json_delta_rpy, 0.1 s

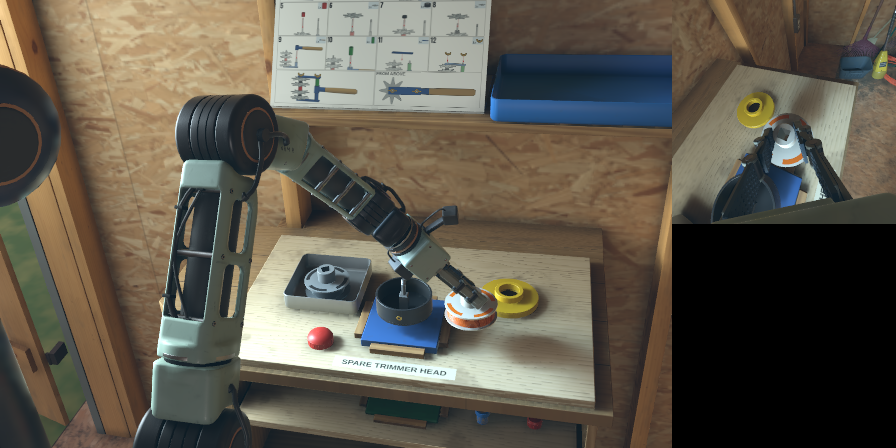R 633 -79 136, 49 -41 -77, -64 -77 0, 35. Camera -363 -487 940, 71 48 -52, 52 -85 -8

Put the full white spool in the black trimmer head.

{"arm": {"position": {"x": -1.3, "y": 15.5, "z": 15.7}, "rotation": {"roll": 0.0, "pitch": 0.0, "yaw": 0.3}, "grip": 0.16}}
